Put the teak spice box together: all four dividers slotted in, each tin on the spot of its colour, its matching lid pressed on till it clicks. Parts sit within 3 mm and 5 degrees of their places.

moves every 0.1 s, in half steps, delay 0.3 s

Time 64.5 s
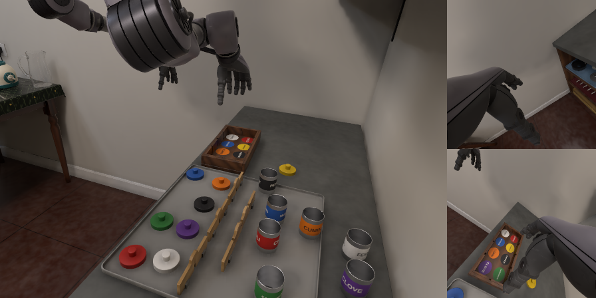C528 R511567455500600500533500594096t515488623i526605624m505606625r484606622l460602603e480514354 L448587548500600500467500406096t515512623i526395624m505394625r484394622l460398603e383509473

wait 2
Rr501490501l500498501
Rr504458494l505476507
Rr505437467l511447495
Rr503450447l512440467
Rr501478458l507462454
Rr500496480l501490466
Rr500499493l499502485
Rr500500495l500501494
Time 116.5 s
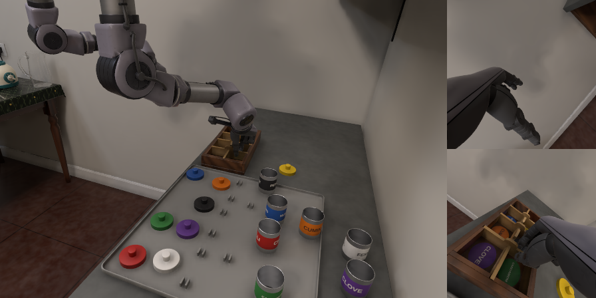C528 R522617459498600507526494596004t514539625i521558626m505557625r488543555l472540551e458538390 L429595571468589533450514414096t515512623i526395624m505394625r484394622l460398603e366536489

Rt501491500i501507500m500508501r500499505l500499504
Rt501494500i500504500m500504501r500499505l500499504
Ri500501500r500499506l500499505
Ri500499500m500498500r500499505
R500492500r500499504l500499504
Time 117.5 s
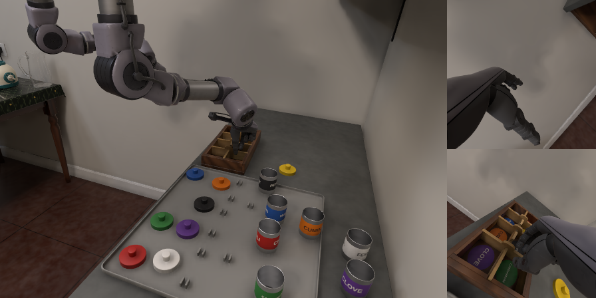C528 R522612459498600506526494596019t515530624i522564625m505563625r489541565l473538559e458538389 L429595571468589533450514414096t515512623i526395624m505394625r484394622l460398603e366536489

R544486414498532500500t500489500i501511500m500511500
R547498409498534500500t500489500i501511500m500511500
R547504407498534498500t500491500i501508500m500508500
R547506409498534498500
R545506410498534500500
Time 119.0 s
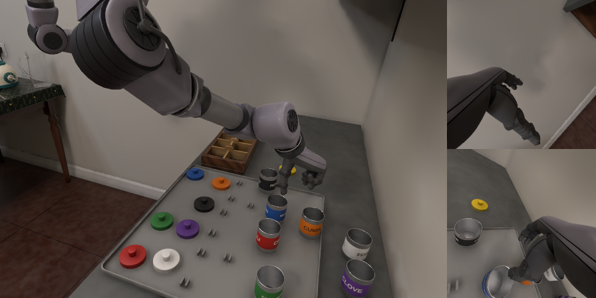C528 R557604390500600501591499542061t515509624i524584625m505585625r489540566l473538559e473517343 L429595571468589533450514414096t515512623i526395624m505394625r484394622l460398603e366536489

R512502479
hold
R500500500
hold
R500504500
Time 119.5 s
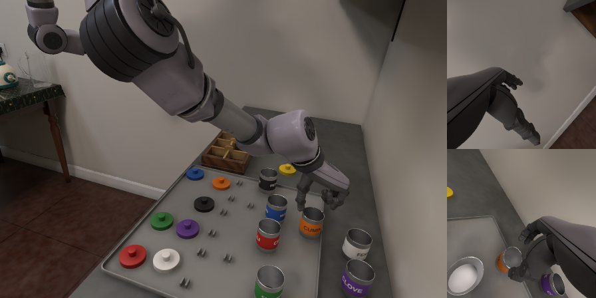C528 R564604377500600500597500526061t515509624i524584625m505585625r489540566l473538559e477514341 L429595571468589533450514414096t515512623i526395624m505394625r484394622l460398603e366536489

R498514500
R498524500t500504500i500498500m500498500
R498528500t500507500i500495500m500495500
R500526500
R500522500t500505500i500495500m500495500
R500516502t500504500i500495500m500495500
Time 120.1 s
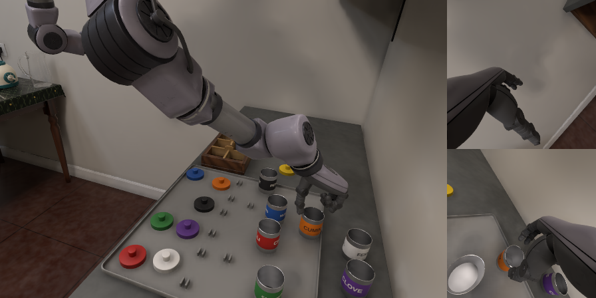C528 R564607377500600500597500526060t515509624i524584625m505585625r489540566l473538559e477516343 L429595571468589533450514414096t515512623i526395624m505394625r484394622l460398603e366536489

R500508500i500495500m500495500
Rt500499500i500495500m500495500
Rt500503500i500498500m500498500
Rt501513498i500496499m500496498r500500498l500500498
R498492500t502522496i499493499m500493498r500500497
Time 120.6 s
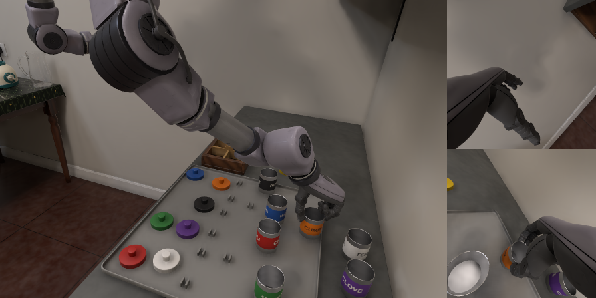C528 R564612377500600500597500526045t515516624i523577625m505577625r489540566l473538559e476519347 L429595571468589533450514414096t515512623i526395624m505394625r484394622l460398603e366536488

R498464502t502522495i499491498m500491497r500500497l500500497
R497434507502496500500t501522495i499488498m500489497r500500497
R487418523500486500500t501521496m500488497r500500497l500500498
R475418545500478502500r500500497l500500498
R465442563500470502500r500501497l500500498
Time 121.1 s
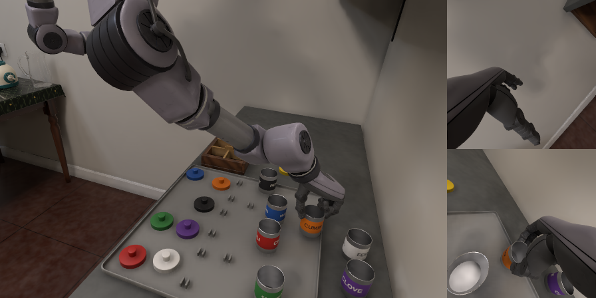C528 R563609377500600500597500526042t515519624i523576625m505576625r489540563l473538557e476517344 L429595572468589533450514414096t515512623i526395624m505394625r484394622l460398603e366536489

R459468571500464502500
R456484576502462502500t502522495m500489497r500501498l500501498
R458492575500460500500
R458494577500460500500r500501498l500501498
R458494575500462502500
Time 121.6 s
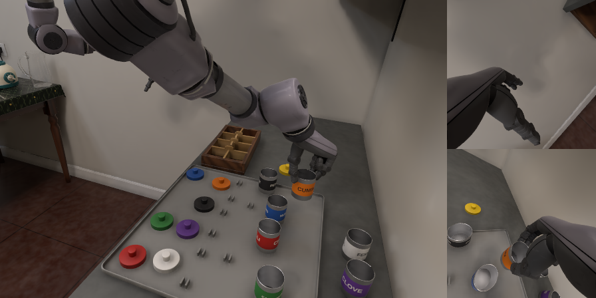C528 R556592390500600500588500547042t515518624i523575625m505575625r488541558l473538554e478506333 L429595571468589533450514414096t515512623i526395624m505394625r484394622l460398603e366536489

R459494573500462502500
R459494575502462500500r500501499l500501499
R458494575502462500500
R457494573500462500500
R458494575500460500500
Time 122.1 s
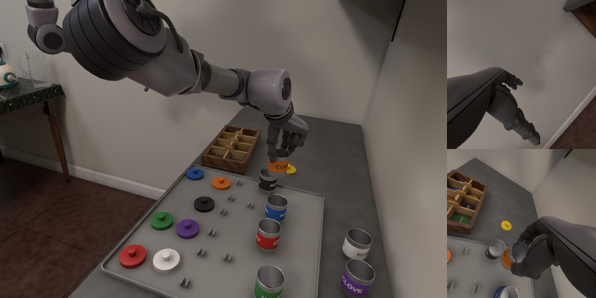C528 R544590411500600499565500576042t515518624i523575625m505575625r488542556l473539552e473514340 L429595571468589533450514414096t515512623i526395624m505394625r484394622l460398603e366536488

R459494575500462502500
R459494575500462502500
R459494573500462500500
R457494573500462500500
R458494575500462502500
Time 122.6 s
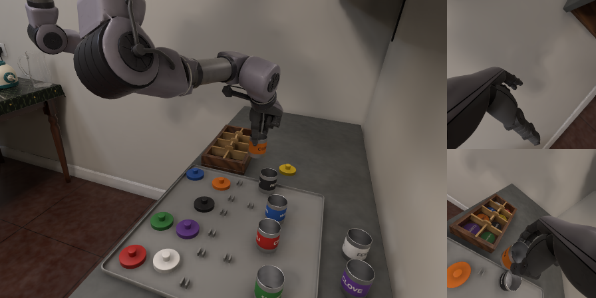C528 R533588432500600500534500594042t515518624i523575625m505575625r488543555l472540551e468526354 L429595571468589533450514414096t515512623i526395624m505394625r484394622l460398603e366536488

R459496573500462502500
R459494575500462500500
R458494575500462500500
R459500573500462500500
R464520566500466500500
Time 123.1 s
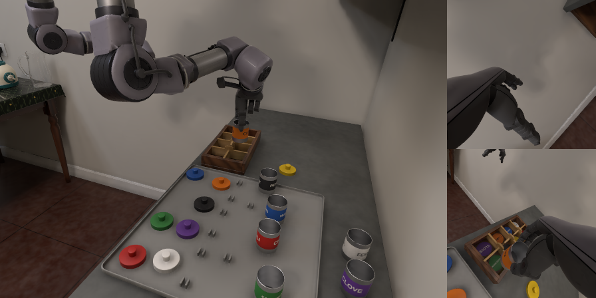C528 R521587452500600500498500600042t515518624i523575625m505575625r488543555l472540551e462535376 L429595571468589533450514414096t515512623i526395624m505394625r484394622l460398603e366536488

R469540554500472500500
R480550531498484500500
R492548512500494500500
R498528502
R500510500500500500500
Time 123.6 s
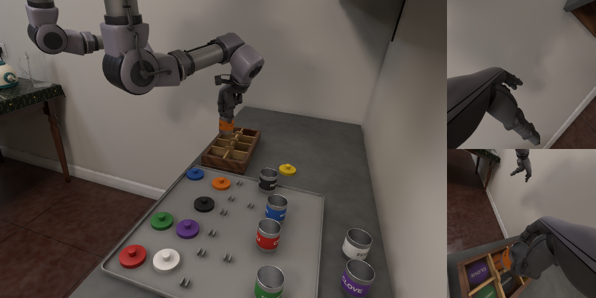C528 R510591470500600500465500594042t515518624i523575625m505575625r488543555l472540551e458538401 L429595571468589533450514414096t515512623i526395624m505394625r484394622l460398603e366536488

R500500500
hold
hold
R502504500
R502522498
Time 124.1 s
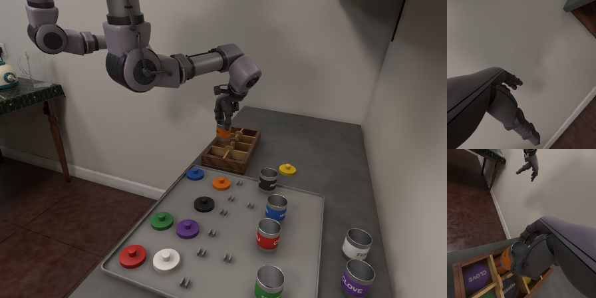C528 R509597472500600500462500593042t515518624i523575625m505575625r488543555l472540551e458538403 L429595571468589533450514414096t515512623i526395624m505394625r484394622l460398603e366536488

R502542498
R500550498
R500546500t502517497i499492499m500492498
R500536500t501506500i500497500m500497500
R500522500t500499500i500501500m500501500
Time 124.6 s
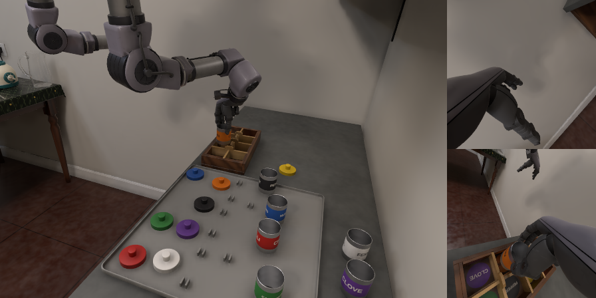C528 R510602472500600500463500593042t515518624i523575625m505575625r488543555l472540551e459538403 L429595571468589533450514414096t515512623i526395624m505394625r484394622l460398603e366536489

R500512500
Ri500501500m500501500
Rt500500499i500501500m500501500
Rt500498500i500503500m500503500
Rt500493500i501506500m500506500r500499503l500499502
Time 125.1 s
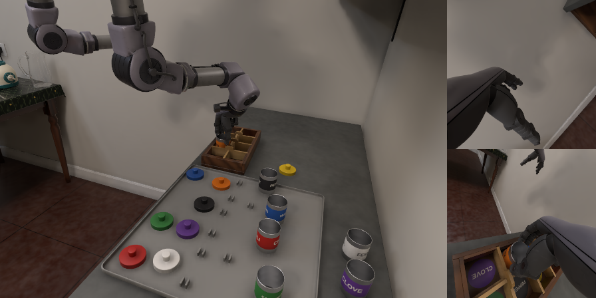C528 R510610472500600500463500593045t515516625i523576626m505577625r488543555l472540551e461538404 L429595571468589533450514414096t515512623i526395624m505394625r484394622l460398603e366536488

R501482496t500494500r500499505l500499504
R506456490t500498500i500501500m500499500r500499505l500499504
R520452471t500499500i500501500m500501500r500499505l500499505
R533466447500498500500t500498500i500503500m500503500r500499505l500499504
R545484426r500499504l500499504
R553500416500498502500r500499503
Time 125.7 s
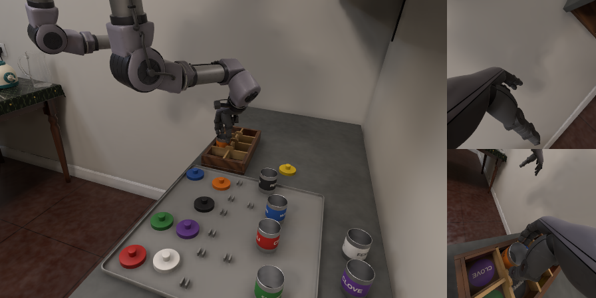C528 R510606471500600500463500593056t515511624i524582626m505582625r488542560l473539554e460538403 L429595571468589533450514414096t515512623i526395624m505394625r484394622l460398603e366536489

R556506413500498502500
R558506413500496500500
R556506413
R556508412500498500500
R556508412500498500500
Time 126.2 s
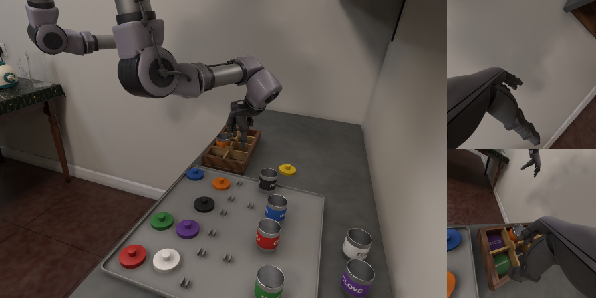C528 R522602451500600500461500592061t515509624i524585626m505585625r489540566l473537559e472536384 L429595571469589533450514414096t515512623i526395624m505394625r484394622l460398603e366536489

R555506416500498500500
R547506426500498500500
R535504445
R518502471
R506500490
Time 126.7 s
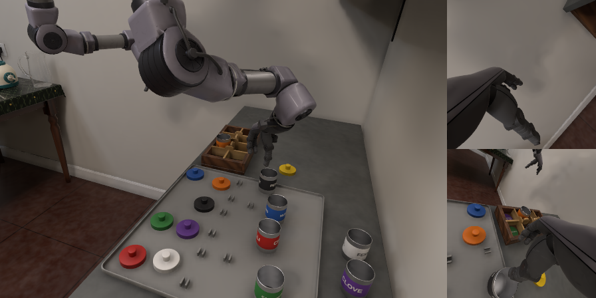C528 R538604428500600500459500591061t515509624i524585626m505585625r489540566l473537560e487527367 L429595571468589533450514414096t515512623i526395624m505394625r484394622l460398603e366536489

hold
R500502500
hold
hold
R500508500
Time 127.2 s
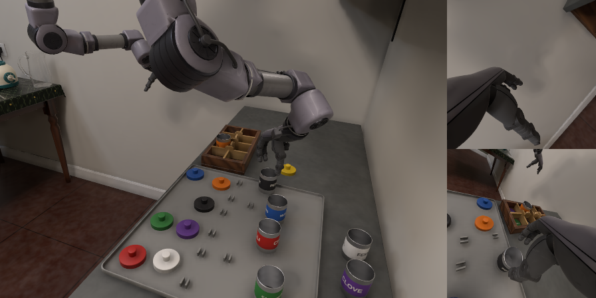C528 R543604420500600500458500591061t515509624i524585626m505585625r489540566l473537560e491523364 L429595571468589533450514414096t515512623i526395624m505394625r484394622l460398603e366536489

R500520500t500502500m500499500
R498526500t500505500i500496500m500496500
R500526502t500506500m500495500
R500522502t500505500i500496500m500495500
R500518500t500504500i500495500m500495500
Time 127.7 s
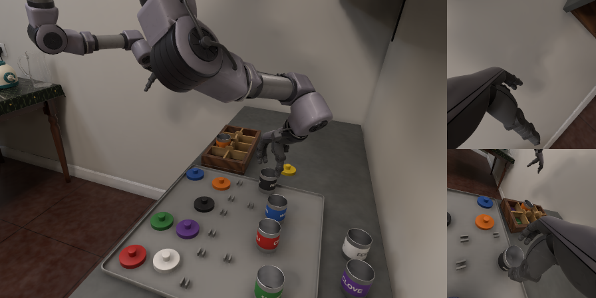C528 R543607420500600500458500591061t515509624i524585626m505585625r489540566l473537560e491524365 L429595571468589533450514414096t515512623i526395624m505394625r484394622l460398603e366536488

R500510498t500504500i500495500m500495500
R500504500i500495500m500495500
Rt500499500i499495500m500498500
Ri499494500m500501500
R500498500t501507499i500498499m500497499
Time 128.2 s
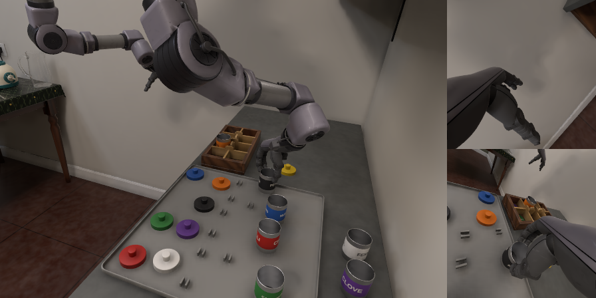C528 R543612420500600500458500591047t515516624i523578626m505577625r489540566l473537560e491526370 L429595571468589533450514414096t515512623i526395624m505394625r484394622l460398603e366536488

R498478502t501517498i500496499m500493498r500500497l500500498
R497448507t502524495i499492498m500489497
R492430526t502522496i499490498r500500497l500500497
R481430551i499488498m500488497r500500497
R469446579500502500500r500500497l500500498
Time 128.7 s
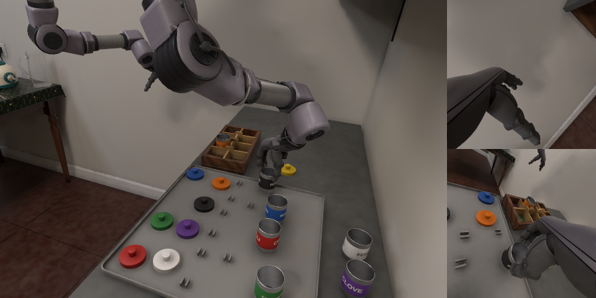C528 R542610420500600500458500591043t515517624i523575625m505576625r489540565l473537559e491526368 L429595571468589533450514414096t515512623i526395624m505394625r484394622l460398603e366536489

R466472594500504500500i499489498r500500497l500500498
R462486603500504502500
R463492601r500501497l500500498
R463494599500502500500
R463494599500504500500t501522495l500501498
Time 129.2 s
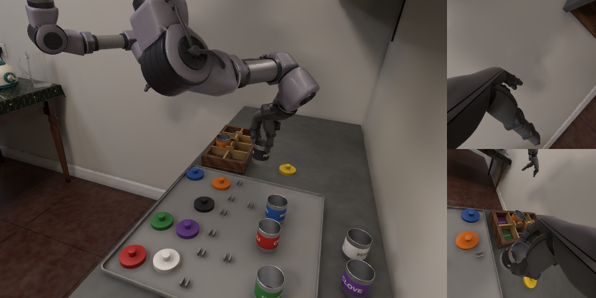C528 R537595436500600500460500591042t515518624i523574625m505575625r489540560l473537555e486528369 L429595571468589533450514414096t515512623i526395624m505394625r484394622l460398603e366536488

R466494588r500501499l500501498
R477496563
R488498538
R495498513t502522495r500501499l500501499
hold
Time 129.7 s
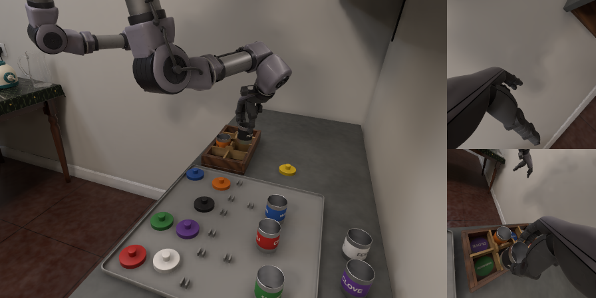C528 R526593463500600500462500593042t514518624i523574625m505575625r488541557l473538553e475536394 L429595572468589533450514414096t515512623i526395624m505394625r484394622l460398603e366536488

R500500498
R500502500
R500516498502502498500
R497534497503502495500
R497548497503500495500
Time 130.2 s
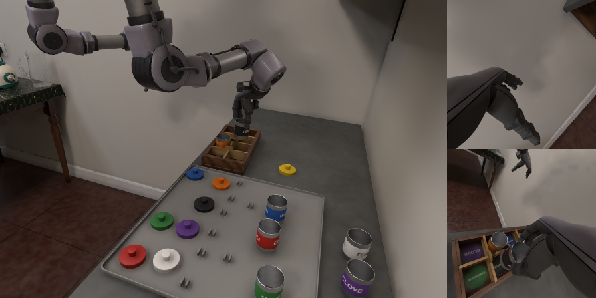C528 R525593467500600500462500593042t514518624i523574625m505575625r488542556l472539551e473536399 L429595571468589533450514414096t515512623i526395624m505394625r484394622l460398603e366536488

R500552498
R502548500
R500542500t503520496i499491498m500490497l500501500
R500530500t501509499i500496500m500495499
R500522500t499500500i500501500m500500501l500499500
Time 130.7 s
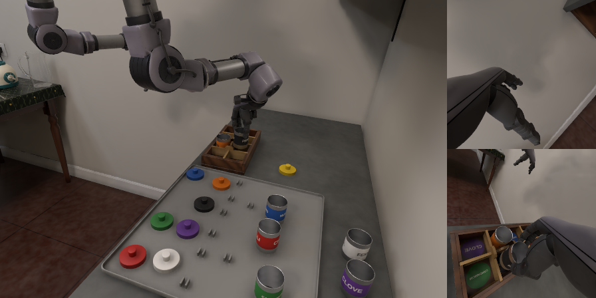C528 R524601467502600501463500593042t514518624i523574625m505575625r488542556l472539551e472537399 L429595571468589533450514414096t515512623i526395624m505394625r484394622l460398603e366536489

R500512500t499499500m500501500l500499500
hold
R500502500t500500499i500501500m500501499
Rt500499500i500502500m500502500
Rt500495500i501506500m500506500r500499502l500500501
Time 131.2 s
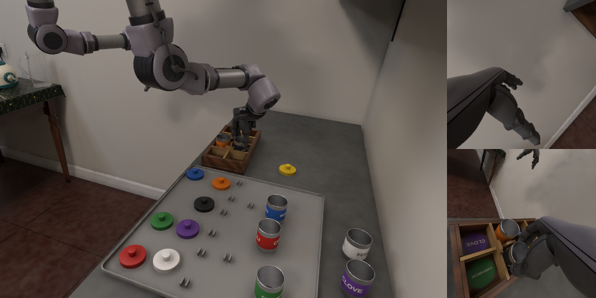C528 R525610467502600502463499593044t514516624i523575625m505576626r488542556l472539551e473536401 L429595571468589533450514414096t515512623i526395624m505394625r484394622l460398603e366536488

R500488498t501494500i501506500m500506500r500499505l500499504
R503464493500498500500t501496500m500504500r500499505l500498505
R507454476500492500500t501499500m500501500r500499506l500499505
R511462450500486500500t500498500i500503500m500502500r500499505l500500504
R516476427500480500500r500499504l500500503
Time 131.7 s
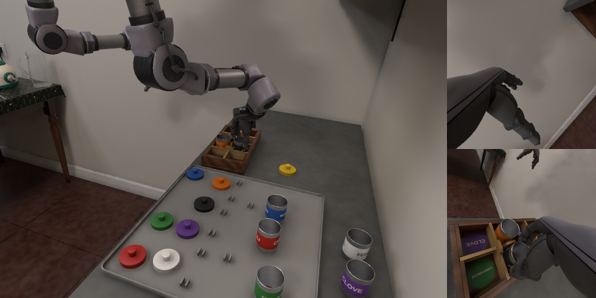C528 R525610467502600502463499593055t514512624i524581625m505582625r488542558l473539552e473536401 L429595571468589533450514414096t515512623i526395624m505394625r484394622l460398603e366536489

R521492411498476502500l500500502
R525502404498474502500r500500501
R525506402498474502500
R523506403498474502500
R524506404500474500500
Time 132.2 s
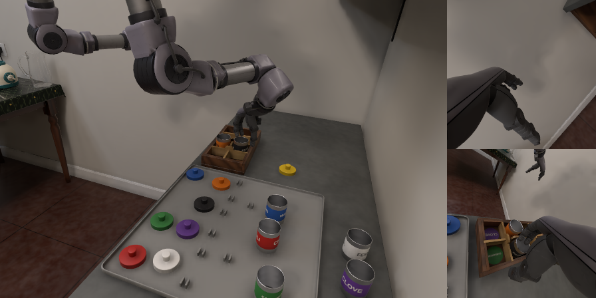C528 R528601452502600502449500586061t515509624i524585625m505585625r489540565l473538559e478535387 L429595571468589533450514414096t515512623i526395624m505394625r484394622l460398603e366536489

R523506403500474500500
R525506400498474502500
R525504402498474502500
R524504404498474500500
R523506403498474500500
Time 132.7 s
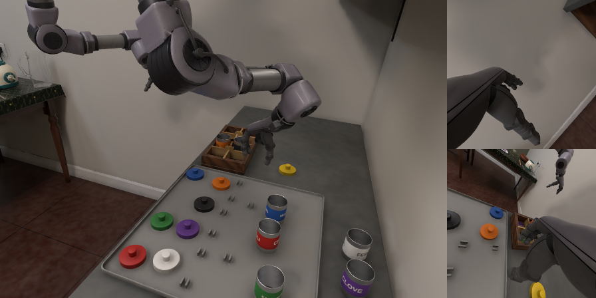C528 R534603428502600502431500573061t515509624i524585625m505585625r489540566l473538559e489527371 L429595571468589533450514414096t515512623i526395624m505394625r484394622l460398603e366536489

R522506405498474500500
R520504416498476500500
R516502435498482500500
R511502459498488500500
R504500483
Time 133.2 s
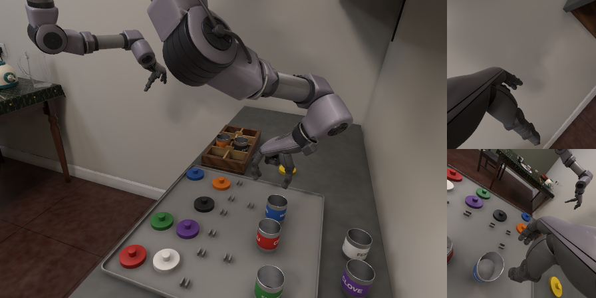C528 R541604398500600501414500551061t515509624i524585625m505585625r489540566l473538559e497520363 L429595571468589533450514414096t515512623i526395624m505394625r484394622l460398603e366536489

hold
hold
R500502500
hold
hold
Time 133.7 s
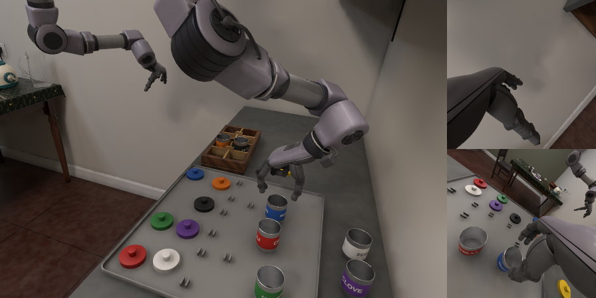C528 R544604388500600500409500543061t515509624i524585625m505585625r489540566l473538559e500518362 L429595571468589533450514414096t515512623i526395624m505394625r484394622l460398603e366536489

R500512500
R500524500t500503500i500498500m500498500
R500528502t500506500i500495500m500495500
R500524500
R500520500t500505500i500495500m500495500
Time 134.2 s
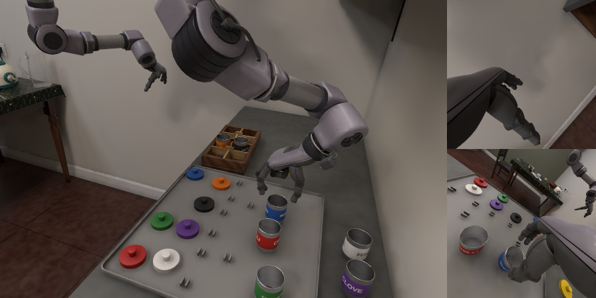C528 R544607388500600500410500543061t515509624i524585625m505585625r489540566l473538559e500519364 L429595571468589533450514414096t515512623i526395624m505394625r484394622l460398603e366536489

R500516500t500504500i500495500m500495500
Rt500504500i500495500m500495500
Rt500504500i500495500m500495500
Rt500499500i500495500m500501500
Rt501505500i500498500m500498500
